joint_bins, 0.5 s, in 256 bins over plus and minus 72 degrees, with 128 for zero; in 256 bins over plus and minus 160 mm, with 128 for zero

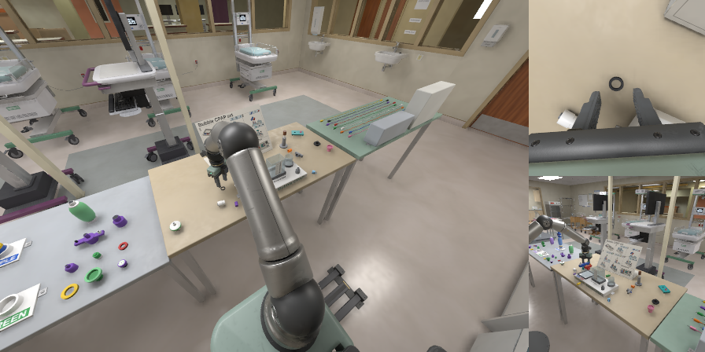R joints 6 49 4 78 -3 53 -34, 657 -39 54, -1 1 -100, 53 -85 -1, 44. Torso joints 490. Base. Camera 3 107 706, 61 -38 -69, -52 -85 0

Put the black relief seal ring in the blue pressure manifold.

127 129 127 128 127 127 130 101 128 128 128 128
